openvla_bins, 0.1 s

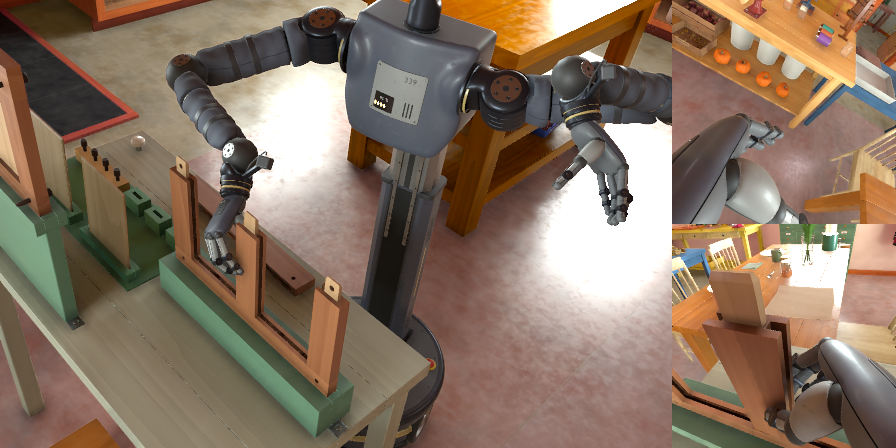R -181 80 1371, 38 91 18, -69 41 -60, 19, tips 17 29 124, 22 63 126, 4 63 125, -13 58 122, -27 58 109. L 420 -40 1156, -44 87 -24, -88 -46 -7, 96, tips 15 12 123, 21 -106 124, 4 -106 125, -13 -107 122, -28 -104 102. Base. Camera 1194, 10 -76 -65

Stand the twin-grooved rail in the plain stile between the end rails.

128 128 128 128 128 128 58 128 127 128 128 129 128 128 129 128 128 129 128 128 130 128 128 128 128 128 128 128 255 128 128 128 128 128 128 128 128 128 128 128 128 128 128 128 128 128 128
